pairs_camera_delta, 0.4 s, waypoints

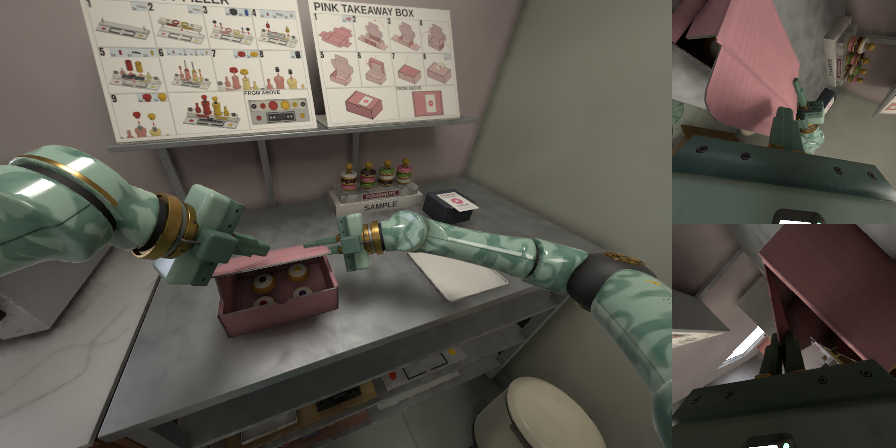R -55 54 485, -96 18 22, 20 98 6, 7. L -122 38 356, 45 25 85, 42 -91 4, 0. Base. Head -18 35. Camera 443, 0 -82 -57

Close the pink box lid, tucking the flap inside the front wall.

R: position x=+0 y=+1 z=+1 rotation rx=-0.2 ry=+0.0 rz=+0.0 grip=-6 | L: position x=+4 y=+11 z=-1 rotation rx=+0.2 ry=-0.1 rz=+0.6 | base forward=+0 left=+0 turn_left=+0.0
